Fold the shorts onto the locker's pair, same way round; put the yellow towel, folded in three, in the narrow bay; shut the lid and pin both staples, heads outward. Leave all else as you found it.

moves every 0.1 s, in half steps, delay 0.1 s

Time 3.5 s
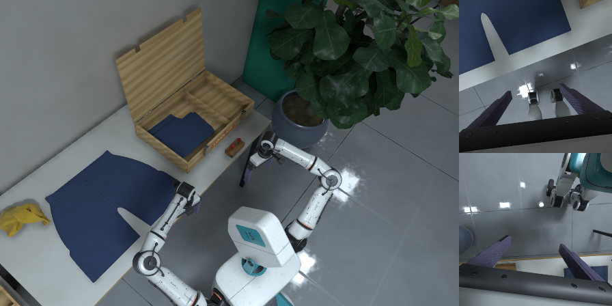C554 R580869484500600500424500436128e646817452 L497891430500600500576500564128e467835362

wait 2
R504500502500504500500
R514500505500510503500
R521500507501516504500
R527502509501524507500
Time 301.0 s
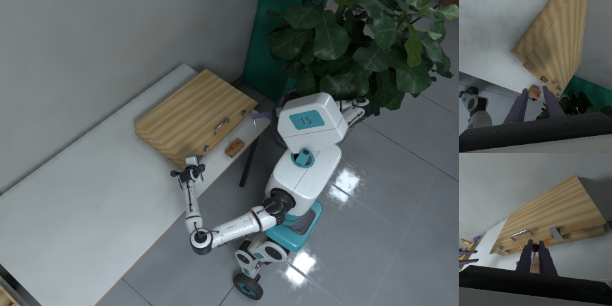C554 R583889591414549513547569555016e711832569 L518890511527560575465434566039e516844387

R513496536483522488500 L550522522510498474500
R514498537481522489500 L547522521509498475500e503526508
R512498534480522488500 L546522523507498474500
R510498533480522488500 L543524522507496474500
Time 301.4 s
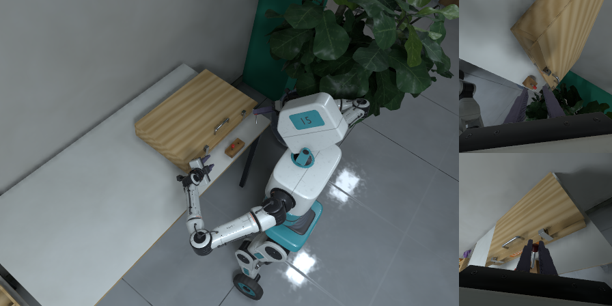C554 R586888599422559519562570535016e711832570 L528895516537548579451438561039e517851389

R508500529480520488500 L540524519507494474500
R508500527480520488500 L538520519507492474500
R507500525482520486500 L533520520506492475500
R504500525482520486500 L533520520506492475500
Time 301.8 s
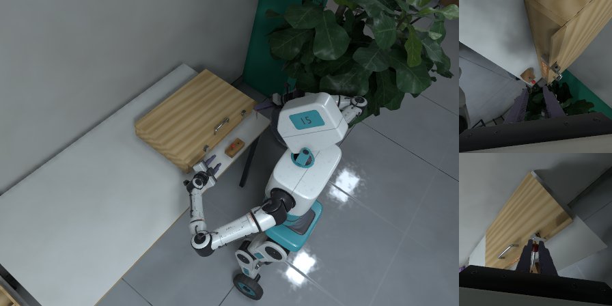C554 R588888605431570520573567514016e707832574 L537900520541536583436446555039e519860391

R504502525480520488500 L530518519505492473500
R504504525480520488500 L528518519506492475500
R501504524480520485500 L526516520506492478500
R501506524482520484500 L523514520503490478500
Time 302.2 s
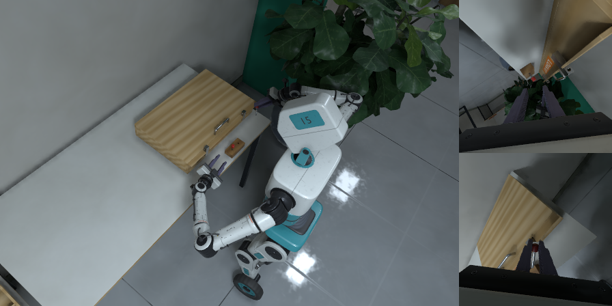C554 R589889610442580518580560492016e700831579 L543904525542525587424457549039e524869393

R500508526482520484500 L520514520503490478500
R500510526484518482500 L519512521504490479500
R499512524484518482500 L517512522505490481500e533546510
R499512524485520481500 L517512522505492481500e537548512
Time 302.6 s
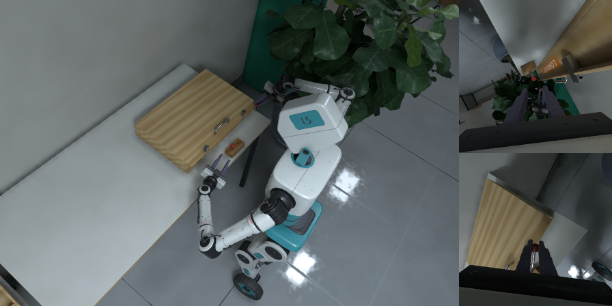C554 R588891616456589514584546473016e690830585 L547906530538515591414469541039e529878396

R500512523487520480500 L517512522502492480500e537546512
R499512524487520480500 L516510523501492482500
R499512521487520480500 L514512525502492483500
R498514520490520480500 L514512525502492483500
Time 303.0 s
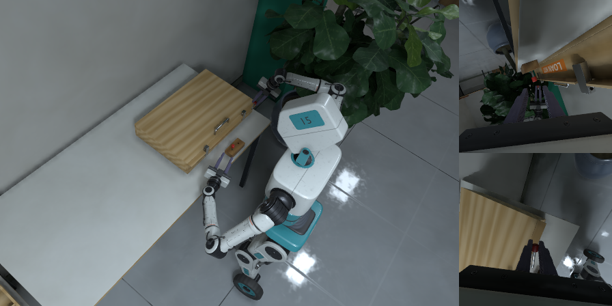C554 R588894621472596510585529456016e678829591 L551909535535508593409481536039e537887399

R498516517491520479500 L515512526502492483500e538536519
R495518514490518477500 L516512530500492484500e539534523
R495520509490518477500 L517512532500494484500e529528528
R497524505492516481500 L516508536502494486500
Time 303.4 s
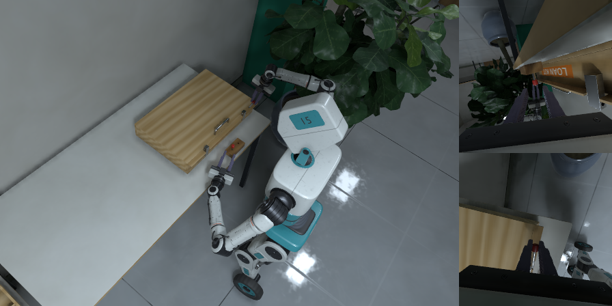C554 R587898624490599505581511442016e664828594 L554912542531503595405493531039e544894404

R496526501493512485500 L514506535502494486500
R495520497496508488500 L509502528501496492500
R493516495498502491500 L503502520499498496500
R496510495499500496500 L500502510
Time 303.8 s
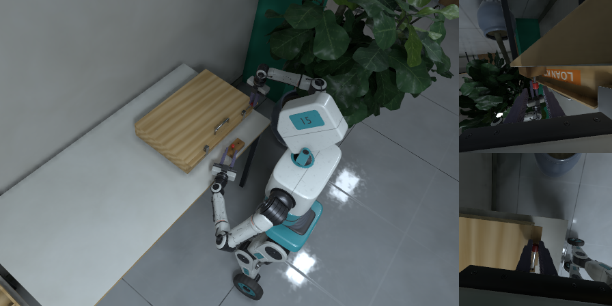C554 R586902624500600501577501437016e655829594 L557913548528500596404500528039e547897410

hold
hold
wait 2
R498500501
hold
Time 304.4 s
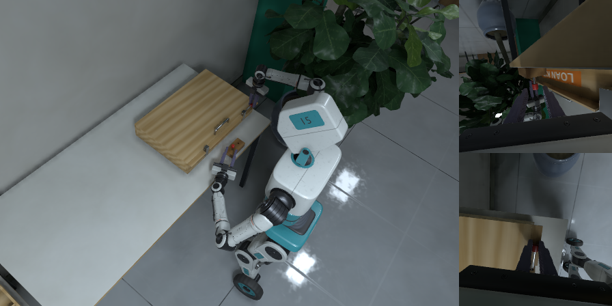C554 R586903623500600501577500437016e655829594 L557913548528500596404500528039e547897410

R499502498500498500500
R498502497
R496502498
R496502498
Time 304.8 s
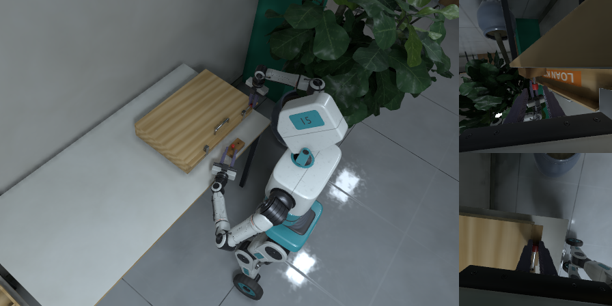C554 R585903623500600501578500437016e655829594 L557913548528500596404500528039e547897410

hold
R499500498
R498500497
hold
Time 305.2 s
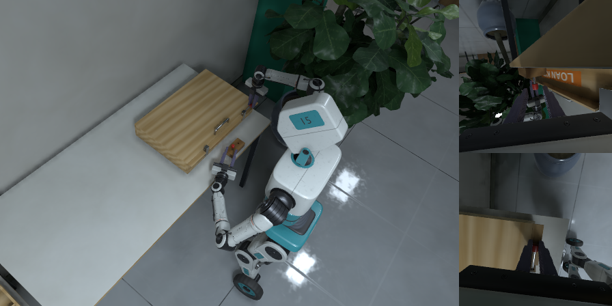C554 R585903623500600501578500437016e654829594 L557913548528500596404500528039e547897410

R499500498
R499500498
hold
R499500498
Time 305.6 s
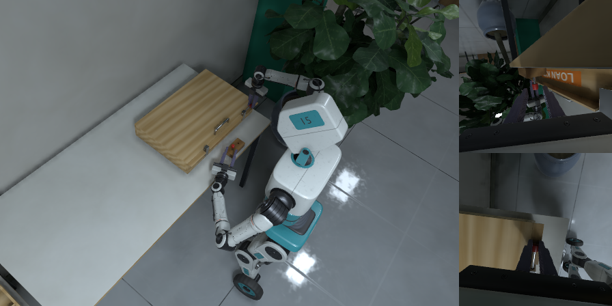C554 R585904622500600501578500437016e654829594 L557913548528500596404500528039e547897410

R499500498
R498500497
hold
R499500498
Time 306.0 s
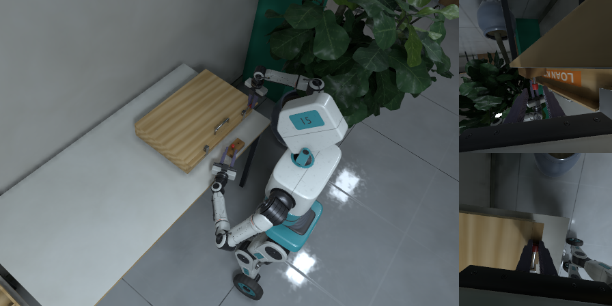C554 R584904622500600501578500437016e654829594 L557913548528500596404500528039e547897410

R498500497
R496500495
R496500495
R496498495
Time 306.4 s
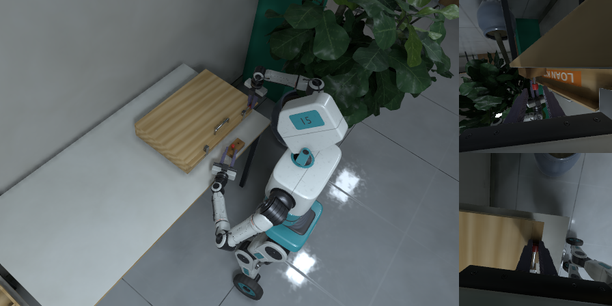C554 R584904621500600501578500437016e654829594 L557913548528500596404500528039e547897410

hold
hold
R500500500
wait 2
R499500498
R498500497
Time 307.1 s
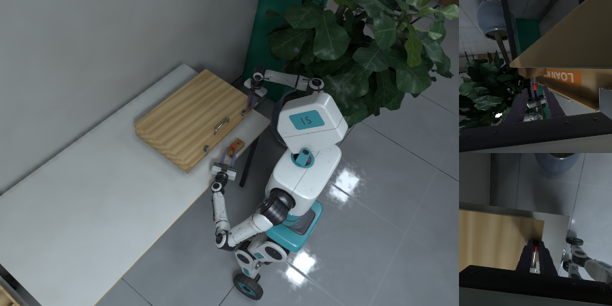C554 R583903621500600501578500437016e654829594 L557913548528500596404500528039e547897410

R495500494
R494500492
R494500492
R495500491
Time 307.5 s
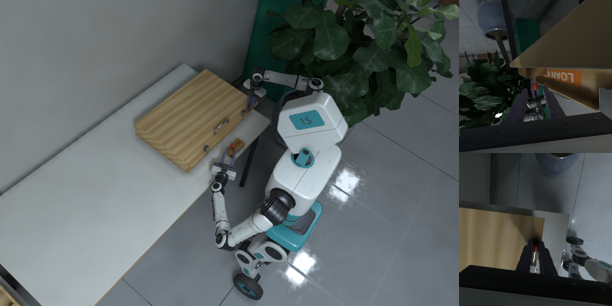C554 R582903619500600501578500437016e653829594 L557913548528500596404500528039e547897410

R495500491
R495500494
R494500492
R494500492
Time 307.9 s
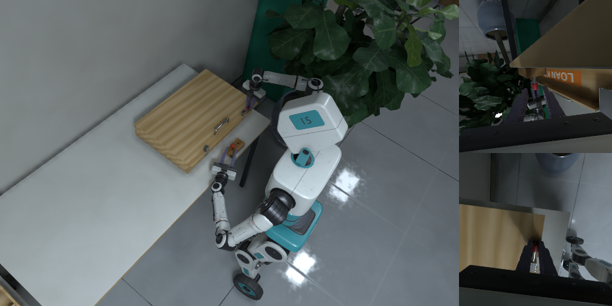C554 R581904617500600501578500437016e652829594 L557913548528500596404500528039e547897410

R494500492
R494500492
R493500491
R493500491
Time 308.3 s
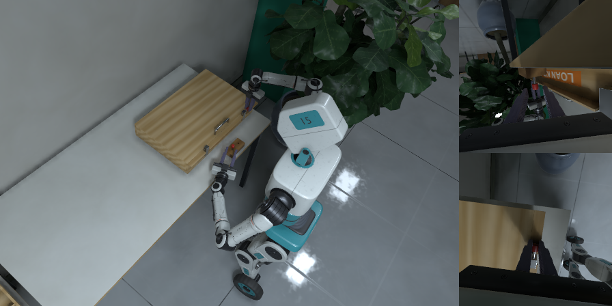C554 R580904615500600501578500437016e651829594 L557913548528500596404500528039e547897410

R494500492
R495500494
R495500494e494490499
R495500494e497492500
